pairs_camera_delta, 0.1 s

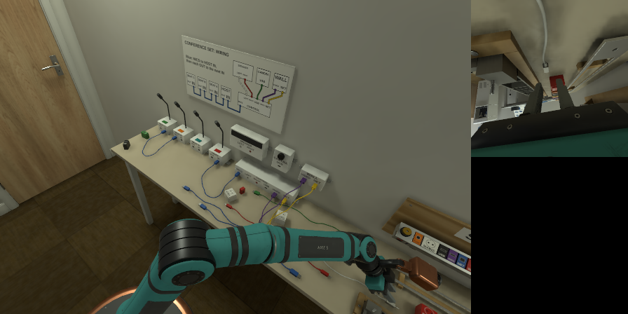R 525 462 764, 60 78 18, 51 -54 67, 27. Base. Camera 880, 5 -76 -65

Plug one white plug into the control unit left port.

position x=+2 y=+5 z=+2 rotation rx=-0.1 ry=+1.1 rz=+1.0 grip=-6 | base forward=+0 left=+0 turn_left=+0.0
